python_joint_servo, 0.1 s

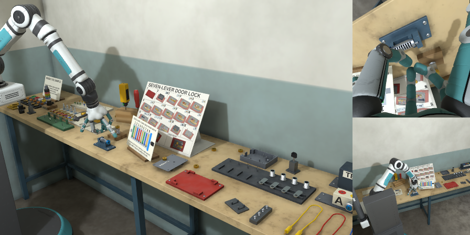R joints 72 43 104 28 28 -99, 285 -509 82, 25 -5 -97, 97 4 25, 8, tips 0 -11 132, 111 -36 131, 8 10 133, -8 10 132, -111 -36 131. Torso joints 748. Base. Camera -876 -1740 750, 77 53 -35, 55 -83 -5
arm.servo_j([1.256, 0.758, 1.814, 0.495, 0.494, -1.720])
arm.gripper.move(0.008)
arm.move_thumb(0.000, -0.011, 0.132)
arm.move_index(0.111, -0.036, 0.131)
arm.move_middle(0.008, 0.010, 0.133)
arm.move_ring(-0.008, 0.010, 0.132)
arm.move_little(-0.111, -0.036, 0.131)
torso.move(0.748)
base.move(0.000, 0.000, 0.000)

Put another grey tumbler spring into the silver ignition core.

arm.servo_j([1.162, 0.700, 1.887, 0.458, 0.463, -1.610])
arm.gripper.move(0.010)
arm.move_index(0.112, -0.036, 0.129)
arm.move_middle(0.007, 0.010, 0.133)
arm.move_ring(-0.008, 0.011, 0.133)
arm.move_little(-0.112, -0.036, 0.130)
